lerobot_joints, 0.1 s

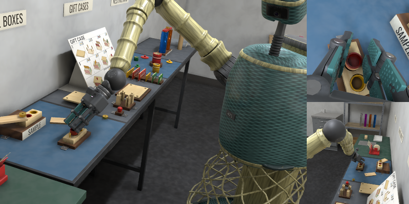R joints 133 25 33 112 45 27 102, 855 -84 873, 72 23 -65, 31 -95 0, 28. Torso joints 470. Base. Camera 1142 1048 1485, -43 -81 -39, -90 42 14
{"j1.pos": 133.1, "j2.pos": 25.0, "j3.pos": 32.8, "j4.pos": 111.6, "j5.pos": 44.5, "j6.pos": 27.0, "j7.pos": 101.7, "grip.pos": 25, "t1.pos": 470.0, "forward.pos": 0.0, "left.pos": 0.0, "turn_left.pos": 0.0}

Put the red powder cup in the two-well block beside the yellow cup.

{"j1.pos": 131.9, "j2.pos": 25.6, "j3.pos": 33.4, "j4.pos": 111.7, "j5.pos": 43.0, "j6.pos": 27.9, "j7.pos": 102.2, "grip.pos": 20, "t1.pos": 470.0, "forward.pos": 0.1, "left.pos": 0.0, "turn_left.pos": 0.0}
